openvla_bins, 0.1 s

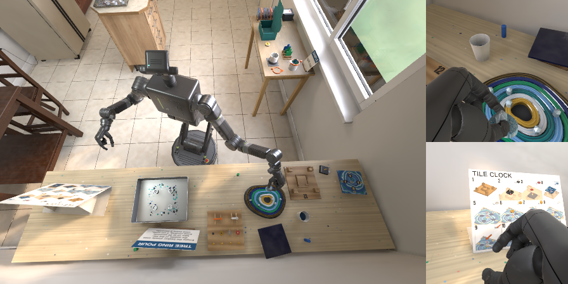R -687 32 1077, 30 87 39, -57 49 -66, 14, tips 15 26 125, 15 67 125, 7 43 74, -10 40 66, -21 39 59. L 361 284 1009, -32 72 61, -81 -54 22, 2, tips 15 -34 124, 16 -59 125, 6 -45 63, -10 -43 56, -22 -42 51. Base. Camera 1154, -2 -41 -91

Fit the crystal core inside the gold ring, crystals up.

128 128 128 128 128 128 37 128 128 128 128 128 128 128 128 128 128 128 128 128 128 128 127 136 124 130 133 142 0 128 128 128 128 128 128 128 128 128 128 128 128 128 128 128 128 128 128
